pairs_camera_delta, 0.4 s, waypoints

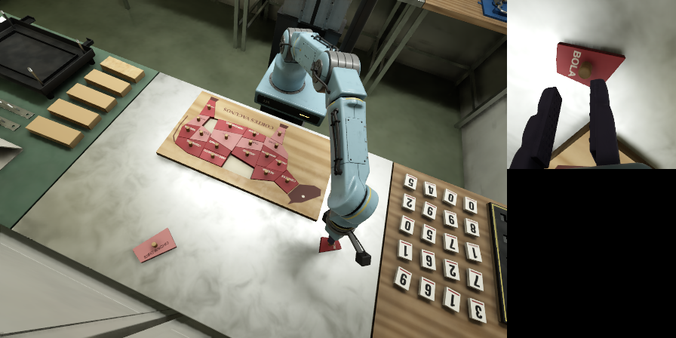R 216 191 651, 4 66 75, -84 43 -33, 26. Base. Camera 697, 10 -48 -87

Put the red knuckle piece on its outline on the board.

position x=+0 y=+6 z=+2 rotation rx=-0.6 ry=+0.5 rz=+1.4 | base forward=+0 left=+0 turn_left=+0.0
